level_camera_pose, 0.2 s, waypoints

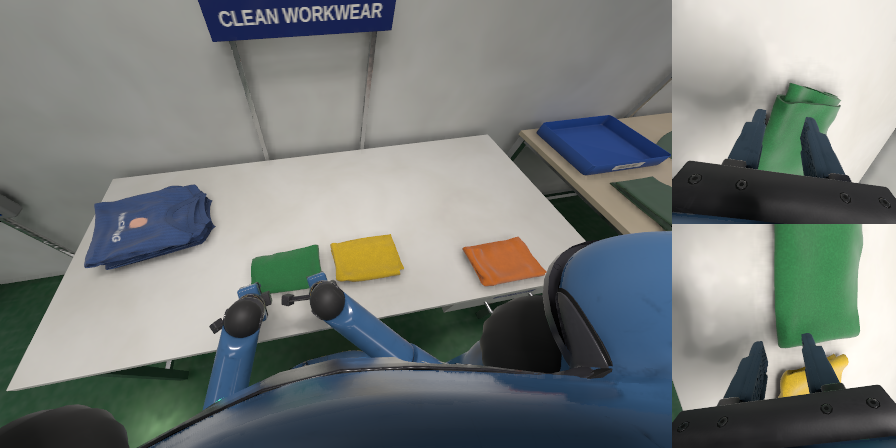R -59 707 259, -18 87 46, -31 -50 81, 40. L -234 707 231, -19 85 50, -30 -53 79, 40. Base. Head -12 55. Camera 1596, 0 82 57, 100 0 0
R485677315482587546469450581040 L441677308481585550470447579040 B500500500 E500500

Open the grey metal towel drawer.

R486677315482587546469450581040 B485483499
